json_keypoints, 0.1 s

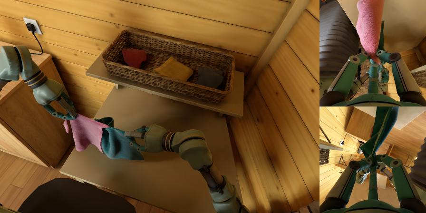R 416 -20 280, 12 88 -47, -98 17 6, 3, tips 0 -2 147, 11 8 148, -10 8 147. L 415 212 292, -5 -48 -88, 96 21 -17, 1, tips 0 10 148, -1 -6 146, -9 -3 149. Base. Camera 118 -174 874, 60 13 -79, 29 -95 7
{"right": {"points": [401.4, -125.3, 335.9, 427.6, -22.2, 279.2, 404.7, -18.2, 280.6], "thumb": [0.0, -2.3, 146.8], "index": [11.2, 8.2, 147.6], "middle": [-10.1, 7.8, 147.2]}, "left": {"points": [420.9, 269.3, 397.1, 425.2, 214.3, 290.1, 404.8, 209.9, 293.6], "thumb": [0.0, 9.7, 147.6], "index": [-0.8, -6.1, 146.1], "middle": [-9.4, -3.2, 148.8]}, "base": [0.0, 0.0, 0.000]}

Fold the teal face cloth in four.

{"right": {"points": [402.1, -130.8, 336.1, 452.0, -32.2, 277.6, 382.8, -19.9, 281.7], "thumb": [0.0, 31.7, 117.8], "index": [-29.4, -17.6, 105.2], "middle": [29.4, -17.1, 106.1]}, "left": {"points": [421.7, 273.6, 398.0, 453.3, 225.4, 286.1, 379.9, 209.0, 298.4], "thumb": [0.0, -27.2, 119.2], "index": [-35.1, 20.6, 102.8], "middle": [35.1, 20.1, 101.5]}, "base": [0.2, 0.0, 0.000]}
